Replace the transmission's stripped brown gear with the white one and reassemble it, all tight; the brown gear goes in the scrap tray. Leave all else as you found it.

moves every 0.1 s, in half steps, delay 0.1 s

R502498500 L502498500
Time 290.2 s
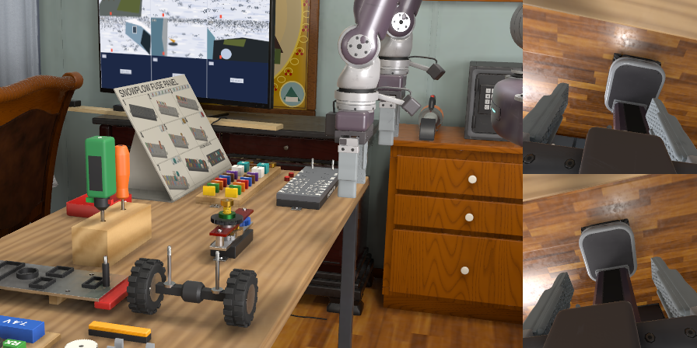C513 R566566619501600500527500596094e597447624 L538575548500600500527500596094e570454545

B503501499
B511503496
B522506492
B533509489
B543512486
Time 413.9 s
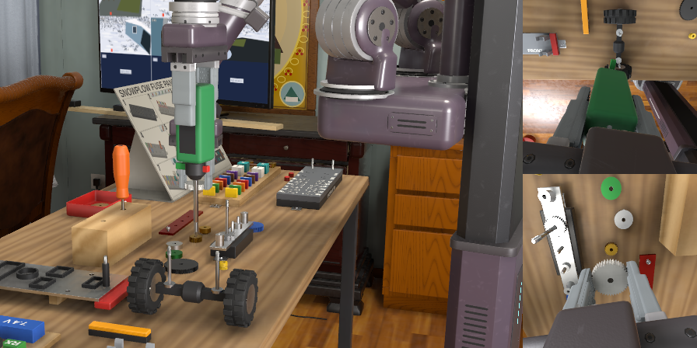C513 R475587601499600500401499511040e519474614 L477541506500600500544500590046e519436536

R581516470500482498500
R547548482
R517568496
R503554503
R501526502
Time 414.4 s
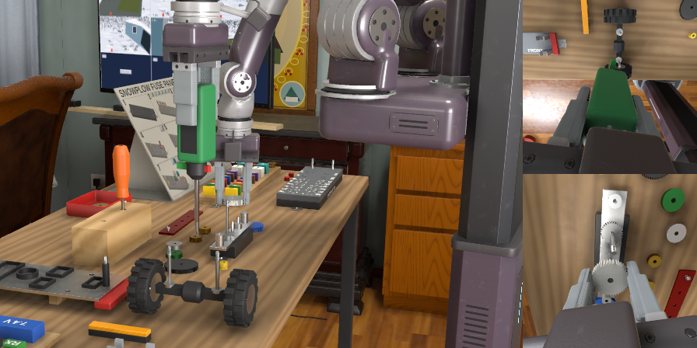C513 R489596596500600500400500501040e520478610 L477541506500600500544500590046e519436536

R501508502
hold
hold
R502498500
hold
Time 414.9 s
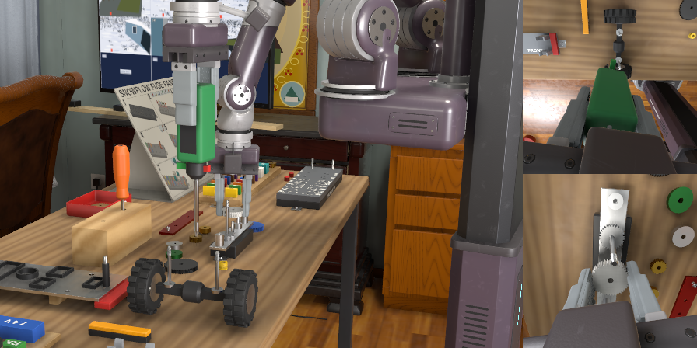C513 R489600596500600500400500501040e519481609 L477541506500600500544500590046e519436537

R502502500
R504508501
R504510501
R502510500
R502508500
R501508502
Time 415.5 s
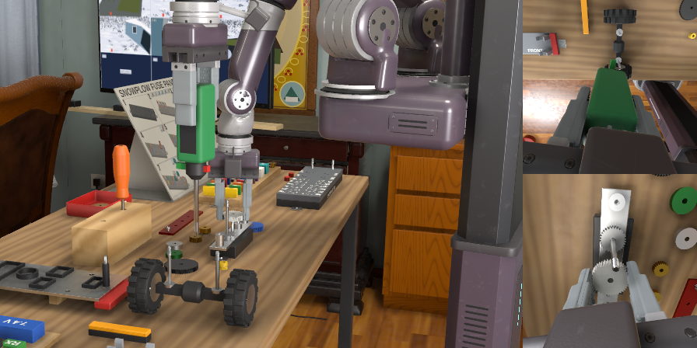C513 R489602596500600500400500501040e518483609 L477541506500600500544500590046e519436536

R501510502
R502510500
R504510501
R503508503
R501508502
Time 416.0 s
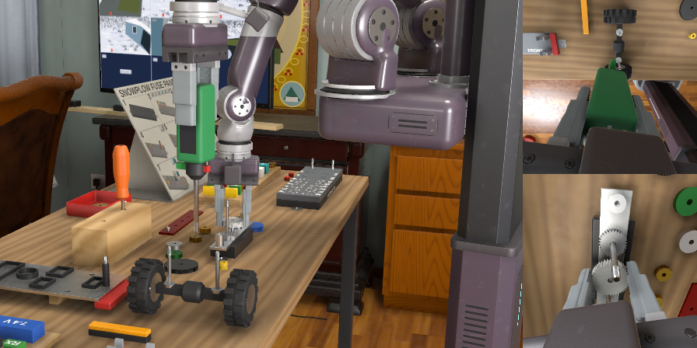C513 R489605596500600500400500501040e518485609 L477541506500600500544500590046e519436537

R503510503
R503510503
R503510503
R503510503
hold
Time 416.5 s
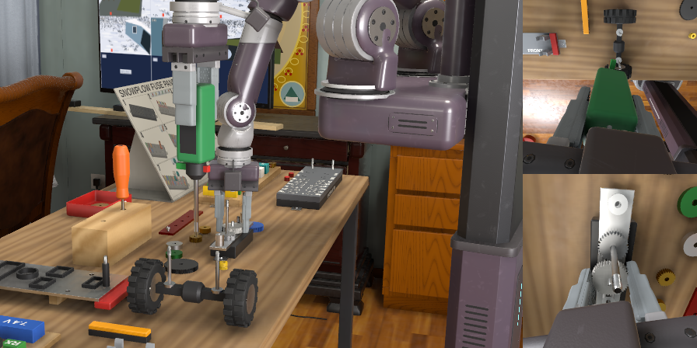C513 R489608596500600500400500501040e517488608 L477541506500600500544500590046e519436537

hold
R503498503500500500513
hold
hold
R500498500
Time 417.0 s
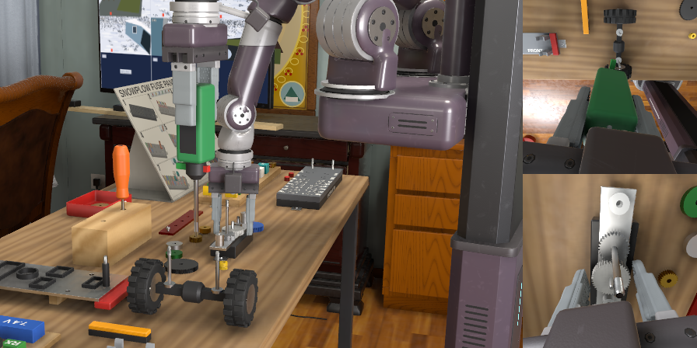C513 R489609596500600500400500501053e517488608 L477541506500600500544500590046e519436537

hold
R502476500
R502442500
R504418501
R504406501500500498494
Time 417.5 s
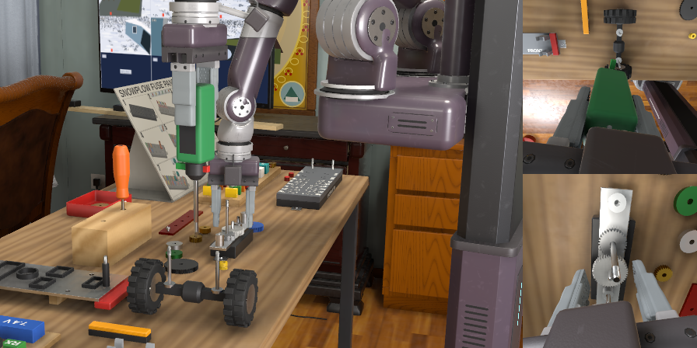C513 R489603596499600500400499501053e518483609 L477541506500600500544500590046e519436536

R488422509
R460450523500498498490
R438488535
R427522540
R436542534
